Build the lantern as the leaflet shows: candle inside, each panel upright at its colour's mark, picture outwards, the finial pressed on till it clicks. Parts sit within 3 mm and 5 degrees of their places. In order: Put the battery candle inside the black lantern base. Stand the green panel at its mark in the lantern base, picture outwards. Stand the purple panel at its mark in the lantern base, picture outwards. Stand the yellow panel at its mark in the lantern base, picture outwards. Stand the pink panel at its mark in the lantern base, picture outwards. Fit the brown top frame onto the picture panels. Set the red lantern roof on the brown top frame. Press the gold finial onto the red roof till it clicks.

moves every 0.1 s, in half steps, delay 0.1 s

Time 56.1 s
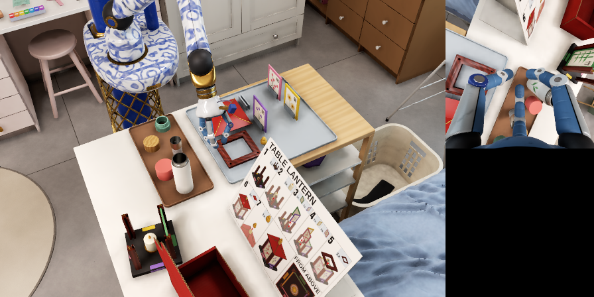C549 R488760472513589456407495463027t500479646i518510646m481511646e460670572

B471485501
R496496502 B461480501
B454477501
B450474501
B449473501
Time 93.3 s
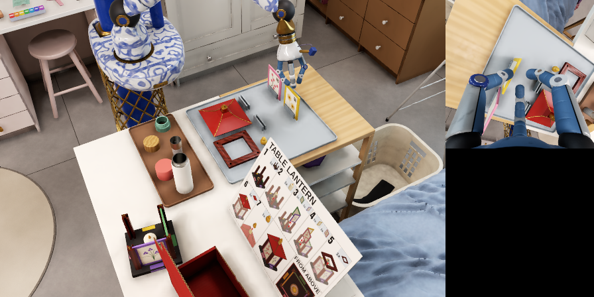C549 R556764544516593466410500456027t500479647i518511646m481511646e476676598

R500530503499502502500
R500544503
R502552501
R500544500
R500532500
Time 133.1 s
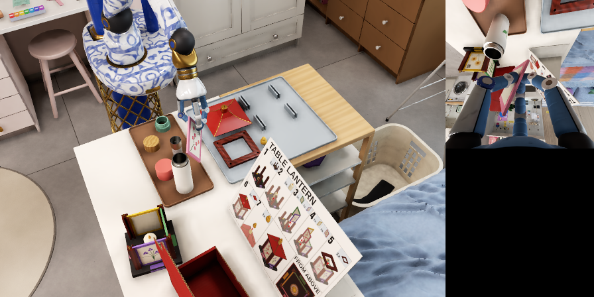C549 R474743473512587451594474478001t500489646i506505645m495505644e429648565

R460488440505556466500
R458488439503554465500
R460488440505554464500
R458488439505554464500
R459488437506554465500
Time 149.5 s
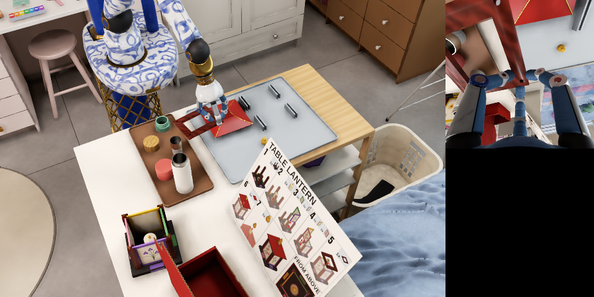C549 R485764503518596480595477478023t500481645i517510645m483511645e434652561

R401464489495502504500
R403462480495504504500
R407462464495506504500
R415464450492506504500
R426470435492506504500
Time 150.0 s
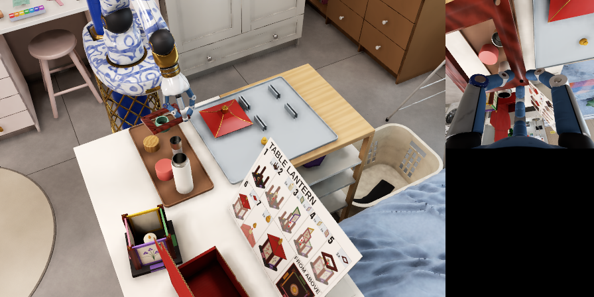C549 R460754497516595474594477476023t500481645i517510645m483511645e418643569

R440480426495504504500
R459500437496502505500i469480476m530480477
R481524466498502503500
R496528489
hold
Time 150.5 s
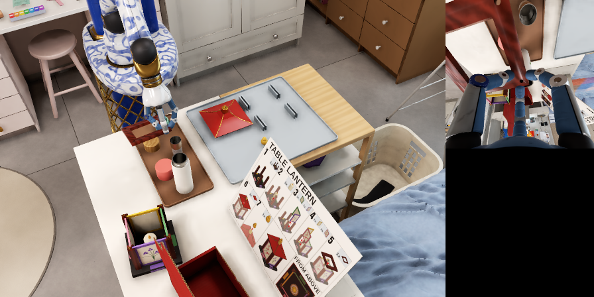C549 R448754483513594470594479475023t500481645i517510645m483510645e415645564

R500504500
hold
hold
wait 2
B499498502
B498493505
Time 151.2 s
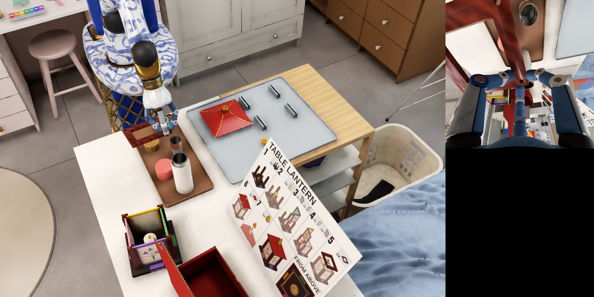C549 R448755483513594470594479475023t500481645i517510645m483510645e415645563

B496488508
B495483511
B493479515
Ri469479476 B492474518
B491470521
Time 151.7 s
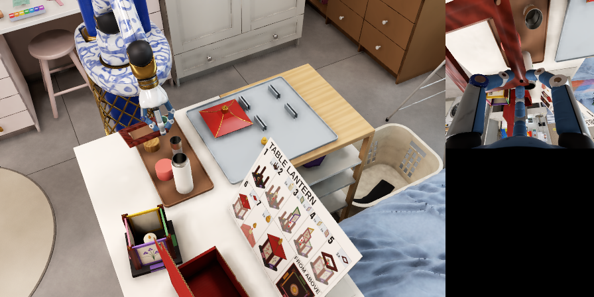C549 R445755484514594470595479479023t500481645i517510645m483510645e410645562

B490465524
B488462527
B487459529
R499498501 B487456531
B487452533
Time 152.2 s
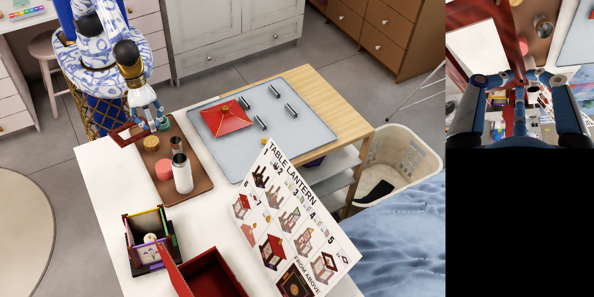C549 R436755486517594472597479488023t500481645i517510645m483510645e395645561

B486450534
B485449535
B484448536
B485447537
B485447537
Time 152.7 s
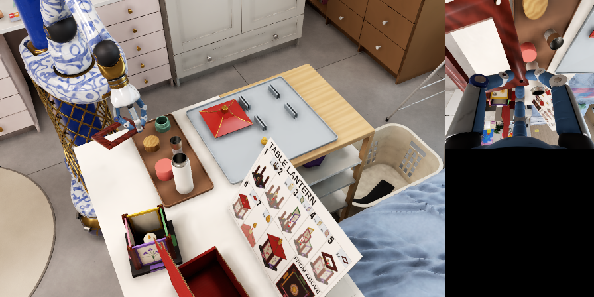C549 R424755487521594474598479500023t500481645i517510645m483510645e374645556

B485447537
B484447536
B485448536
B485450535
Ri470478475m530480477 B486452534
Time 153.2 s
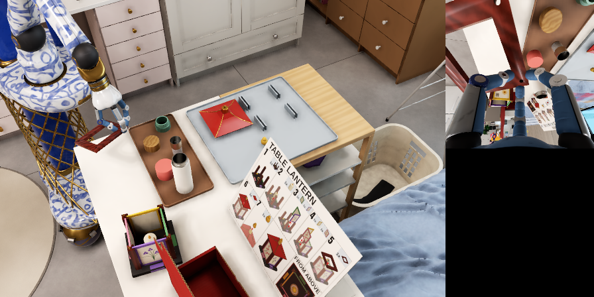C549 R411755487524594477597479514023t500481645i517510645m483510645e352645548

B487455531
B487457530
B488460528
B489464525
B490468522
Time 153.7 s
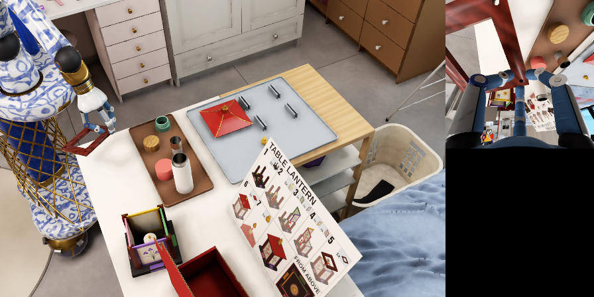C549 R401755485527594480595479524023t500481645i517509645m483510645e335645539

B491472520
B493475519
B494478516
Rt500527484i469479476m529479478 B495485510
B496492505
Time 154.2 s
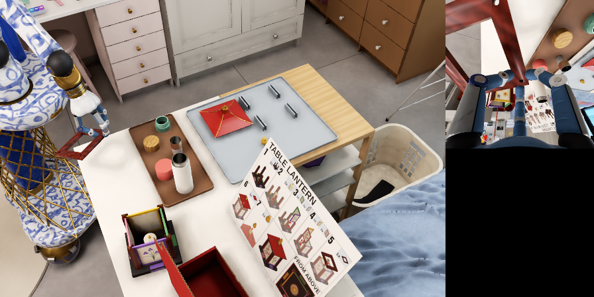C549 R396754483528594482593478531023t500481645i517509645m483510645e322643535

B499497502
B502496504
B504489513
B507479526
B511469538
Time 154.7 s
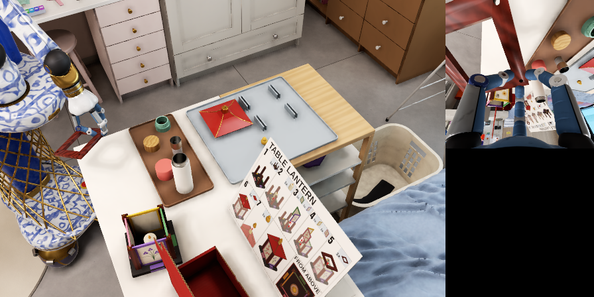C549 R397755483528594483592479534023t500480646i517509645m483510645e319643533

B514460549
B517453558
B519447567
B521442572
B523438577
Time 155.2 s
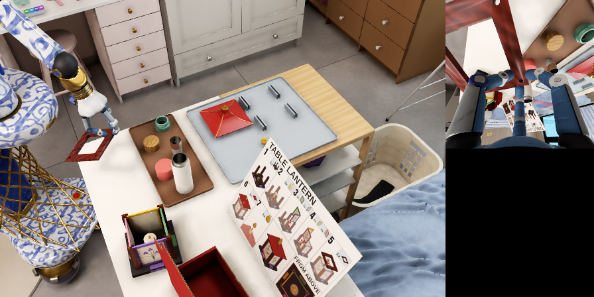C549 R406755484531594489583479552023t500480646i517509645m483510645e319643518

B524436579
B524437579
B524438577
B523441574
B520445569
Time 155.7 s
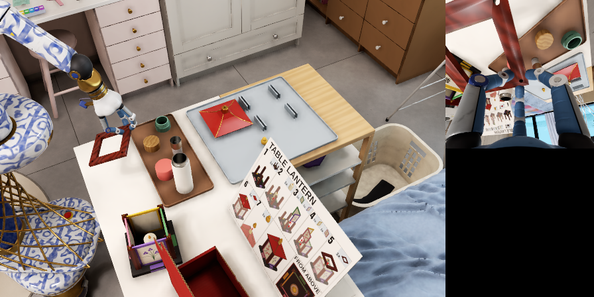C549 R418755487533594498565479573023t500480646i517509645m483510645e325643496

B517451561
B515457553
B512465543
B509475531
B505485519
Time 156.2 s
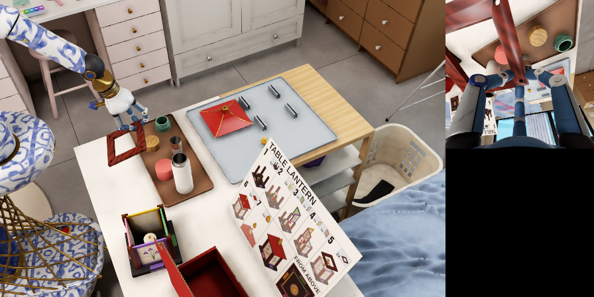C549 R426755492533594505549479584023t500480646i517509645m483510645e334643481

B502494507
hold
hold
hold
R497502497
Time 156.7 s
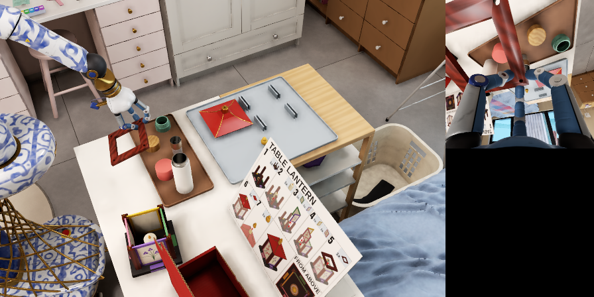C549 R427755493533594505547479586023t500480646i517509645m483510645e335643478

R503502477497500501500
R510504454497502503500
R519504428494502504500
R523504412492502503500
R525504402490502502500
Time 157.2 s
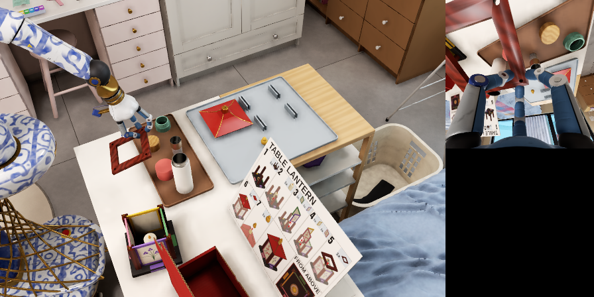C549 R430756481530595502548483586023t500480646i517509645m483510645e338644476

R527506399491502501500
R528506397491500501500
R527504399492500503500
R527504399494500508500
R529504399496498516500t500528483i470479476m528480479
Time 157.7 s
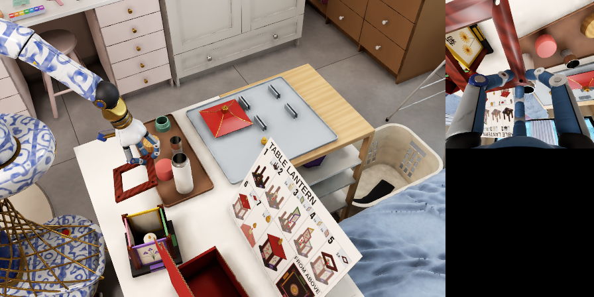C549 R438757455527596495549490587023t500480646i517509645m483510645e346647469

R530506398498498521500
R531506400502496527500
R528504406503496529500
R524506417504496528500
R513514443503498519500
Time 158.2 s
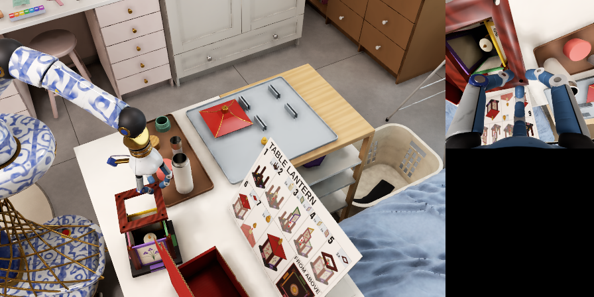C549 R445758429505600497548500588023t500481645i517509645m483510645e362661456

R502520470502498510500
R498518490
R497512497
R496506498
R494502500
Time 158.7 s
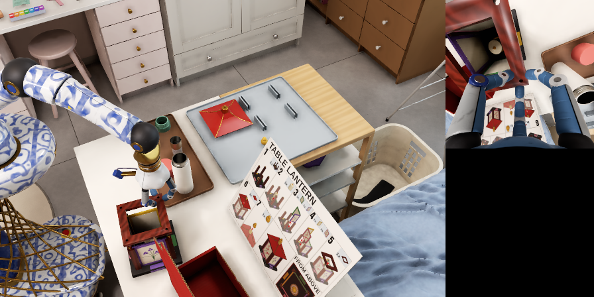C549 R447762423498600499546502589023t500481645i517509645m483510645e370671451

hold
R496500500
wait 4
R494502500
R491504501
hold
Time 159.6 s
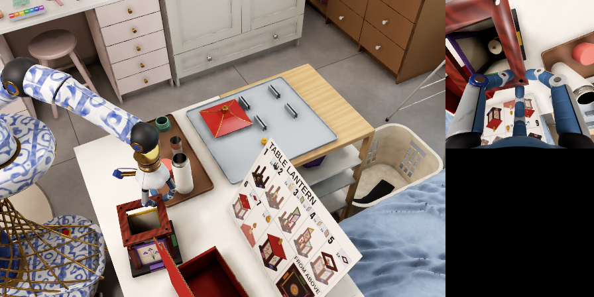C549 R447763423498600499546502589023t500481645i517509645m483510645e370670451

R494500500
hold
hold
R494504498
R495508496
R496510494
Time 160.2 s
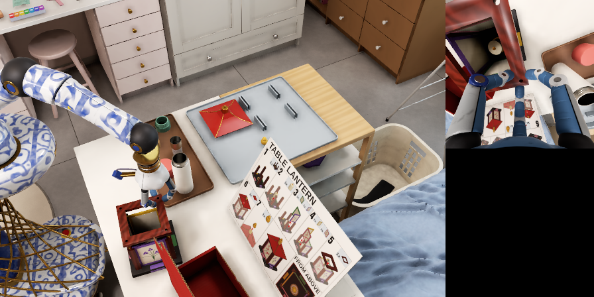C549 R447763423498600499546502589023t500481645i517509645m483510645e369670451

R496510494
R497510497
R496510498
R496510500
R494510500
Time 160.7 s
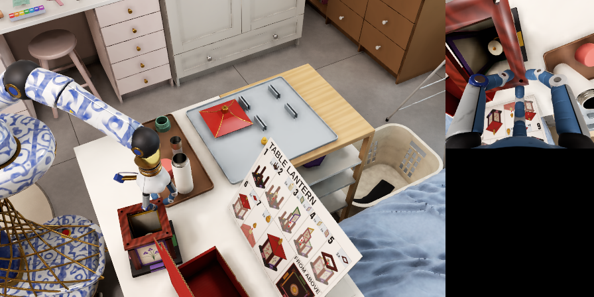C549 R447766422498600499546502589023t500481645i517509645m483510645e370672450

R494510500
R496510500
R496510500
R494510500
R494512500
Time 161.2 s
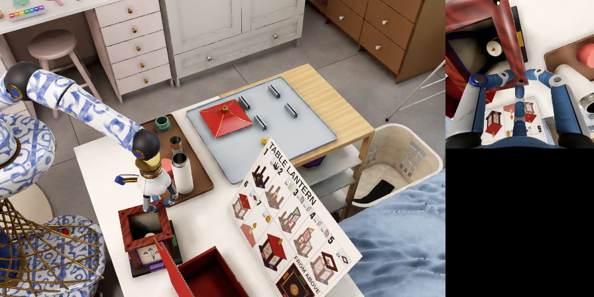C549 R447768422498600499546502589023t500481645i517509645m483510645e371673450

R494510500
hold
R494500500
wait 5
Rt500522488i476483484m522484486
Rt500508497i492493496m508494497
Rt500499500i501500500m500500501
Rt500499500m499500500
Rt500499499i501501499m499501499
Rt500498500i501501500m499501499
Rt500495500i505503500m495502500
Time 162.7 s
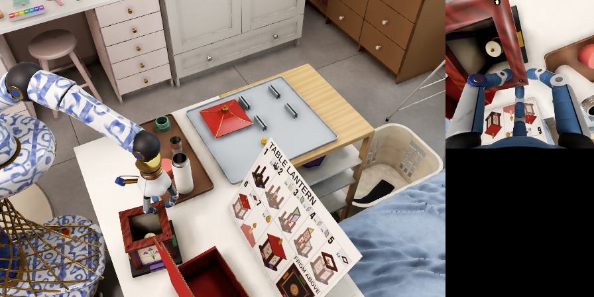C549 R447769422498600499546502589028t500478646i519511646m481511646e371673450

Rt500492500i507504500m493503500
Ri506503501m494503501
Rt500497501
Rm499501501
hold
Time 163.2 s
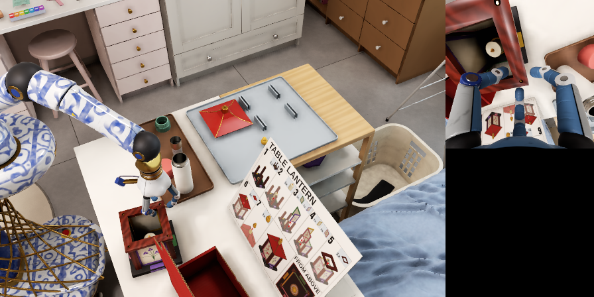C549 R447769422498600499546502589044t500470647i526515647m474515647e371673450

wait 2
R496480500
R494458504
R487448525499502493500
R482454549496504483500t500504500i498499500m503499500
R477472575496506474500t500504499i496498499m504498499
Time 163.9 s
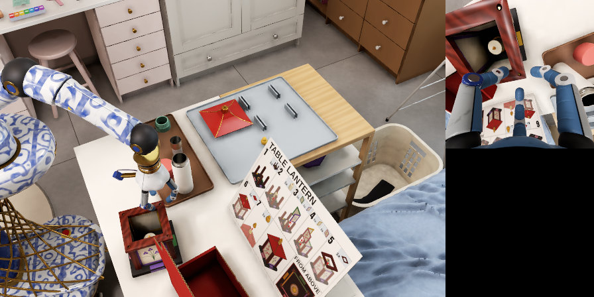C549 R447763424500600498547502588044t500470647i526515647m474515647e368669452

R475492591496506472500t500511496i487493495m514492495
R472504599498506473500t500501500i499500500m501499500
R472506599501506477500t500507498i493496497m508495497
R472504599503504482500t500496502i504502502m495503502
R473504597504502486500i503501502
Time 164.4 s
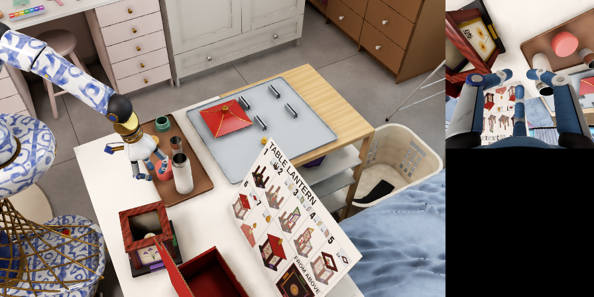C549 R442759447523597494551493586029t500477646i519511645m481511645e353652465

R475504596506502492500
R475504596509502495500i502501501
R475506598509502499500
R475504598509502504500
R476504598508502506500
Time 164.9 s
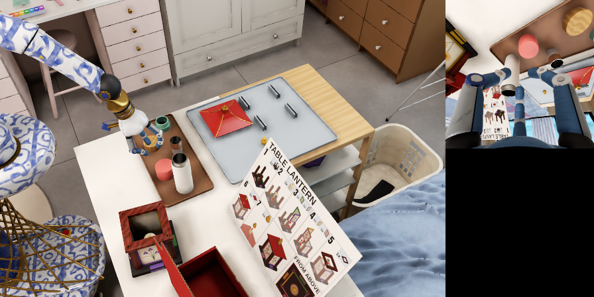C549 R436760474530595499552485584035t500475647i522512646m478513646e346647474

R477504597509502504500
R477504592507500503500
R478504584508500501500
R481502566
R486502544504500500500
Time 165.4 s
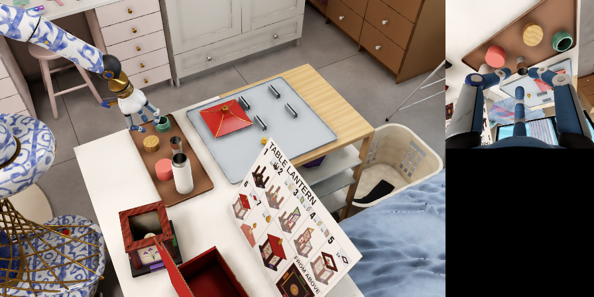C549 R431761499527596505554481582035t500474647i522512646m478513646e345647482

R493500523
hold
hold
hold
hold
R496500498
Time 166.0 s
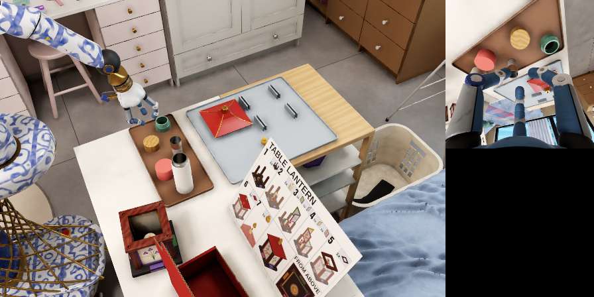C549 R430761505527596507554479582035t500474647i522512646m478513646e344647484

hold
R497500497
hold
R496500498
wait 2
B499503497
B498508490
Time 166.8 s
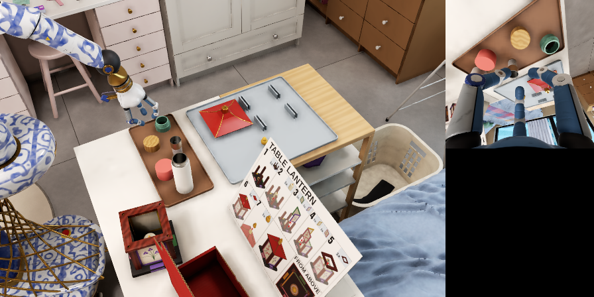C549 R430761505527596507554479582035t500474647i522512646m478513646e344647484

B496514483
B494520477
B493526470
B492531464
B491535459
